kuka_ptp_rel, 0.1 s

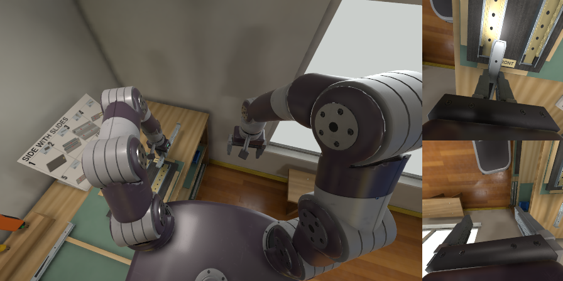R joints -24 10 8 122 0 40 24, 345 -61 332, 0 0 -100, 0 100 0, 94. L joints 20 32 49 79 -2 20 -26, 409 321 105, 0 1 -100, 13 99 1, 19. Torso joints 803. Base. Camera 13 12 886, 55 8 -83, 15 -99 0

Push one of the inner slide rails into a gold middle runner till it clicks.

L: PTP_REL {A1 -1.76, A2 2.79, A3 -1.56, A4 -2.90, A5 -0.01, A6 1.68, A7 1.76}
L: GRIP(13.3)
